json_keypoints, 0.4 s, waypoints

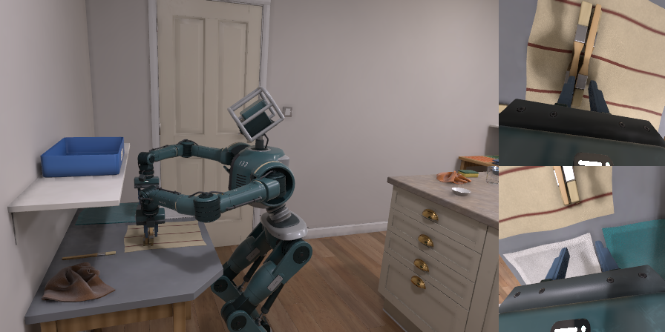R 509 -196 853, 2 10 -99, 100 -4 1, 50. L 505 28 794, -2 -34 -94, -100 5 0, 27. Base. Camera 565 1397 1426, -32 -92 -24, -95 32 4
{"right": {"points": [507.0, -207.9, 972.6, 474.2, -194.4, 852.8, 543.9, -197.4, 853.7]}, "left": {"points": [507.4, 68.7, 906.3, 481.6, 28.7, 793.7, 528.4, 26.6, 793.5]}, "base": [0.0, 0.0, 0.000]}

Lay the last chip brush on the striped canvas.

{"left": {"points": [508.5, 74.1, 928.3, 480.5, 34.0, 815.6, 532.2, 32.1, 815.4]}, "base": [-0.1, 0.1, 0.000]}
